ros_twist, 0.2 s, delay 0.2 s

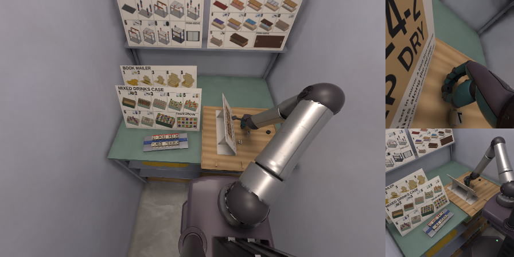R 572 -167 32, 3 -1 -100, 96 -26 3, 19, tips 15 28 124, 24 62 125, 6 63 126, -10 40 60, -21 40 54. Base. Head 3 57. Camera 13 155 842, 54 3 -84, 5 -100 0

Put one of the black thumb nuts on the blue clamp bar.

twist: {linear: {x: -0.002, y: 0.001, z: 0.037}, angular: {x: 0.00, y: 0.00, z: 0.00}}
gripper: {position: 0.004}
thumb: {thumb_x: 0.000, thumb_y: 0.000, thumb_z: 0.000}
index: {index_x: 0.000, index_y: 0.000, index_z: 0.000}
middle: {middle_x: 0.000, middle_y: 0.000, middle_z: 0.000}
ring: {ring_x: 0.000, ring_y: 0.000, ring_z: 0.000}
little: {little_x: 0.000, little_y: 0.000, little_z: 0.000}
cmd_vel: {linear: {x: 0.000, y: 0.000}, angular: {z: 0.00}}
head: {pan: 0.00, tilt: 0.00}
